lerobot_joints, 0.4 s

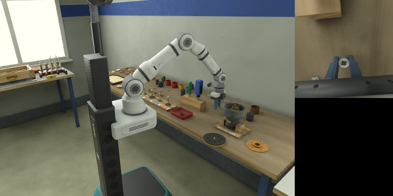R joints 13 49 90 0 41 -111, 643 -134 814, 1 0 -100, 99 15 1, 23. Torso joints 485. Base. Camera -443 -1104 1484, 44 81 -39, 87 -49 -4
{"j1.pos": 13.0, "j2.pos": 48.6, "j3.pos": 90.3, "j4.pos": 0.1, "j5.pos": 40.7, "j6.pos": -111.4, "grip.pos": 20, "t1.pos": 485.2, "forward.pos": 0.0, "left.pos": 0.0, "turn_left.pos": 0.0}

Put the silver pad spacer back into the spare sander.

{"j1.pos": 13.7, "j2.pos": 47.6, "j3.pos": 90.5, "j4.pos": 0.1, "j5.pos": 41.6, "j6.pos": -112.7, "grip.pos": 0, "t1.pos": 485.2, "forward.pos": 0.0, "left.pos": 0.0, "turn_left.pos": 0.0}
